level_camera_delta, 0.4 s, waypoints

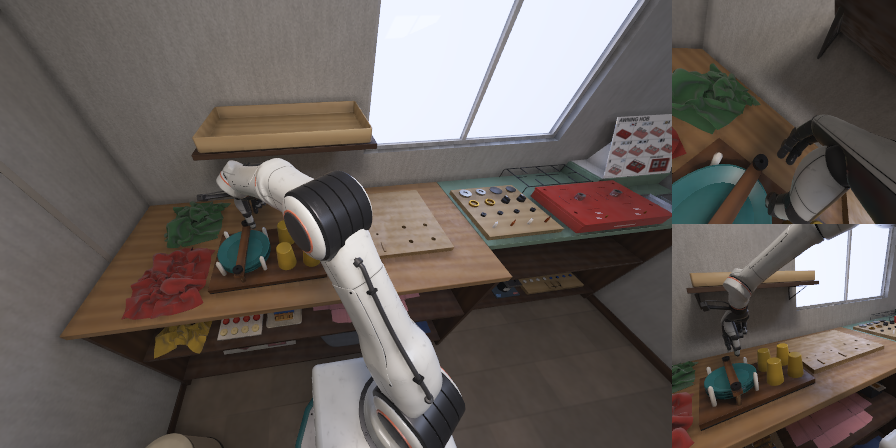R -328 601 647, -2 100 1, -26 -1 97, 60, tips 21 26 176, 33 107 178, 9 107 178, -14 57 94, -30 56 84. Base. Head -8 45. Camera 1590, 0 70 71, 100 0 0

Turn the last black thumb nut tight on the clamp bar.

R635450467499500500499t500500500i500500500m500500500r500500500l500500500 B500500500
